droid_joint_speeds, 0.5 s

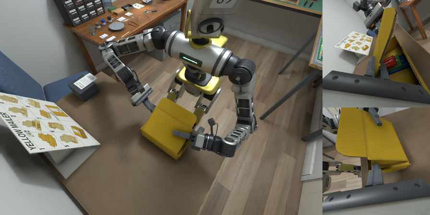R joints 68 51 -68 124 -82 59 -22, 358 -38 102, 1 71 -71, 100 -2 -1, 0. L joints 5 31 2 120 101 -71 70, 391 120 108, 24 -95 -18, -56 1 -83, 10. Torso joints 310. Base. Camera 645 219 691, -46 -33 -83, -59 81 1

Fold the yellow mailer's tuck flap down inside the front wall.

[0.55, -0.28, 0.07, 0.11, -0.04, 0.39, 0.64, 1.00, -0.03, -0.01, 0.01, 0.00, 0.00, 0.01, -0.07, 1.00, 0.004, 0.000, 0.000, 0.000]
